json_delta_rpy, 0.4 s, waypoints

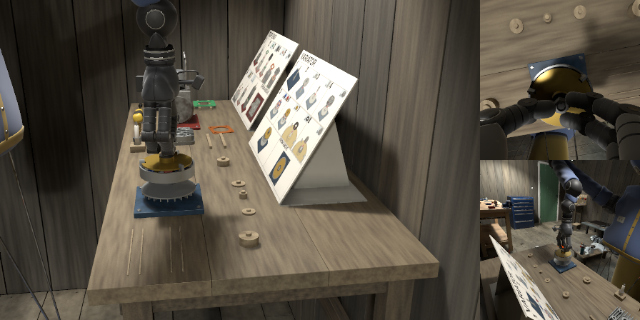R 584 -63 117, 1 1 -100, -2 -100 -1, 8, tips 0 -17 159, 15 16 160, -15 11 159. Base. Camera 827 -1050 456, -9 94 -34, 100 9 0

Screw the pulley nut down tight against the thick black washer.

{"arm": {"position": {"x": 1.7, "y": -0.6, "z": -0.8}, "rotation": {"roll": 0.1, "pitch": 0.5, "yaw": -46.3}, "grip": 0.00, "thumb": {"thumb_x": 0.0, "thumb_y": 6.0, "thumb_z": -2.8}, "index": {"index_x": 0.0, "index_y": -5.4, "index_z": -2.0}, "middle": {"middle_x": 0.0, "middle_y": -2.7, "middle_z": -1.2}}, "base": {"forward": 0.0, "left": -0.1, "turn_left": -0.1}}
